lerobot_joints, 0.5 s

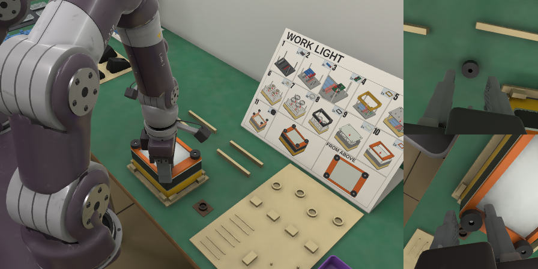R joints -28 14 37 114 0 15 -109, 316 -54 896, 1 0 -100, 68 73 1, 34. L joints -5 34 29 94 -1 22 7, 444 155 856, 1 1 -100, 1 -100 -1, 38. Torso joints 721. Base. Camera -6 -555 1543, 48 56 -67, 76 -65 0
{"right_j1.pos": -27.8, "right_j2.pos": 13.5, "right_j3.pos": 37.4, "right_j4.pos": 114.1, "right_j5.pos": -0.1, "right_j6.pos": 14.5, "right_j7.pos": -109.0, "right_grip.pos": 36, "left_j1.pos": -5.4, "left_j2.pos": 34.2, "left_j3.pos": 28.8, "left_j4.pos": 94.4, "left_j5.pos": -1.0, "left_j6.pos": 22.1, "left_j7.pos": 7.1, "left_grip.pos": 41, "t1.pos": 721.0, "forward.pos": 0.0, "left.pos": 0.0, "turn_left.pos": 0.0}

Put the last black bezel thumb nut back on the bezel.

{"right_j1.pos": -27.6, "right_j2.pos": 13.5, "right_j3.pos": 37.7, "right_j4.pos": 113.8, "right_j5.pos": 1.0, "right_j6.pos": 14.5, "right_j7.pos": -154.7, "right_grip.pos": 17, "left_j1.pos": -5.3, "left_j2.pos": 34.2, "left_j3.pos": 28.8, "left_j4.pos": 94.4, "left_j5.pos": -1.0, "left_j6.pos": 22.1, "left_j7.pos": 7.1, "left_grip.pos": 41, "t1.pos": 721.0, "forward.pos": 0.2, "left.pos": 0.0, "turn_left.pos": 0.0}
